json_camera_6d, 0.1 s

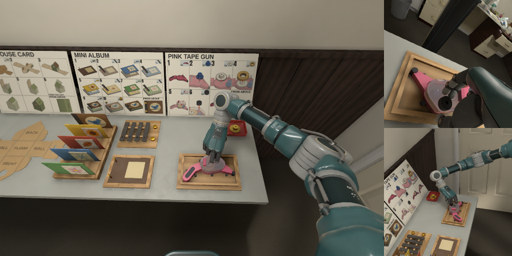R 98 108 714, -1 62 79, -34 74 -58, 35, tips 15 22 124, 23 71 126, 7 72 126, -10 41 66, -21 39 59. Base. Head 0 52. Camera 684, 0 -61 -79
{"arm": {"position": [0.098, 0.108, 0.714], "rotation": [0.939, 0.275, -0.208, -0.344, 0.738, -0.580], "gripper": 0.035, "thumb": [0.015, 0.022, 0.124], "index": [0.023, 0.071, 0.126], "middle": [0.007, 0.072, 0.126], "ring": [-0.010, 0.041, 0.066], "little": [-0.021, 0.039, 0.059]}, "base": [0.000, 0.000, 0.000], "head": [0.000, 0.906]}

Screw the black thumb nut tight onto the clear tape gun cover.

{"arm": {"position": [0.098, 0.107, 0.714], "rotation": [0.939, 0.273, -0.210, -0.345, 0.738, -0.579], "gripper": 0.034, "thumb": [0.015, 0.023, 0.124], "index": [0.023, 0.070, 0.126], "middle": [0.006, 0.070, 0.126], "ring": [-0.010, 0.041, 0.065], "little": [-0.021, 0.039, 0.059]}, "base": [0.000, 0.000, 0.000], "head": [0.000, 0.906]}
